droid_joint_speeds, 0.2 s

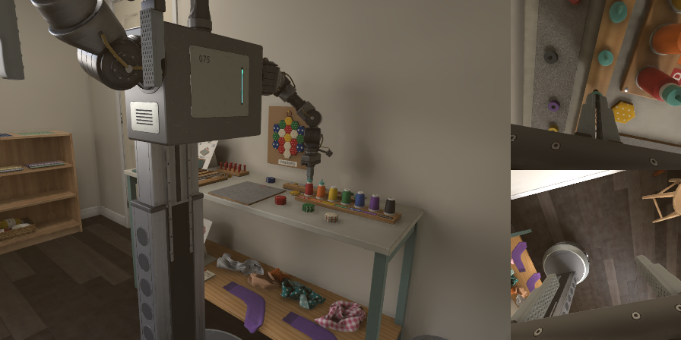R joints -18 135 22 108 -72 39 130, 427 -466 1250, 0 0 -100, 0 -100 0, 110. L joints 82 121 -125 103 -48 -4 69, 52 675 868, 0 0 -100, 0 -100 0, 4. Torso joints 817. Base. Camera 721 -604 1226, -60 77 -22, 79 62 2

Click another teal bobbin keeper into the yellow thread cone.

[-0.02, 0.03, 0.02, -0.02, 0.00, 0.02, 0.01, 0.00, -0.30, 0.10, 0.78, 0.41, -0.51, 0.04, 0.34, 1.00, -0.005, 0.000, 0.000, 0.00]
